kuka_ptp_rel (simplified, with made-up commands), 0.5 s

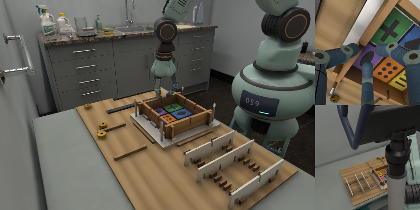R joints 37 32 114 0 28 -115, 335 -291 99, -3 -7 -100, 21 98 -7, 27, tips 0 -22 147, 18 11 146, -18 11 146. Torso joints 291. Base. Camera 900 217 446, -64 -61 -46, -69 73 -1

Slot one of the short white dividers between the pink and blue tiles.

PTP_REL {A1 -12.12, A2 -5.85, A3 4.31, A4 0.27, A5 1.82, A6 13.21}
GRIP(27.3)
